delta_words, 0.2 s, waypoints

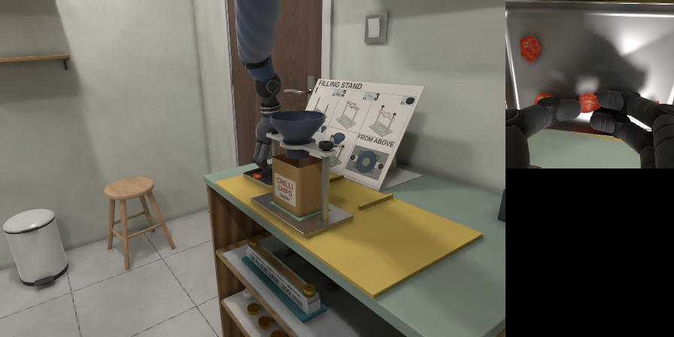R 58 365 997, 8 100 6, -82 10 -57, 14, tips 0 -22 159, 15 18 161, -15 11 160. Base. Camera 386, -2 34 94, 100 5 0

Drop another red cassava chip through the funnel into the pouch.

R up 31 near 7 tipaway 0 close 14t500504498i500496499m500499499 B500500500
